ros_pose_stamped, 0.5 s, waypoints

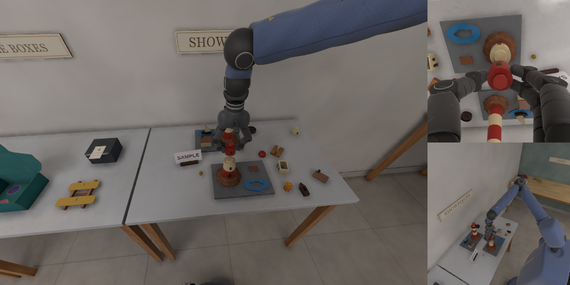R 608 -44 184, 0 0 -100, -1 100 0, 36, tips 0 -29 177, 15 29 178, -15 29 178. Base. Camera 139 0 651, 72 4 -69, 5 -100 0
pose: {position: {x: 0.6079, y: -0.0435, z: 0.1835}, orientation: {x: 0.007, y: -1.000, z: 0.002, w: 0.001}}
gripper: {position: 0.0356}
thumb: {thumb_x: 0.0000, thumb_y: -0.0291, thumb_z: 0.1766}
index: {index_x: 0.0152, index_y: 0.0293, index_z: 0.1779}
middle: {middle_x: -0.0152, middle_y: 0.0288, middle_z: 0.1777}
base: {forward: 0.0000, left: 0.0000, turn_left: 0.000}

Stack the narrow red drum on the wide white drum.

pose: {position: {x: 0.5877, y: -0.0443, z: 0.1766}, orientation: {x: -0.003, y: -1.000, z: 0.002, w: 0.005}}
gripper: {position: 0.0209}
thumb: {thumb_x: 0.0000, thumb_y: -0.0208, thumb_z: 0.1743}
index: {index_x: 0.0152, index_y: 0.0226, index_z: 0.1762}
middle: {middle_x: -0.0152, middle_y: 0.0222, middle_z: 0.1760}
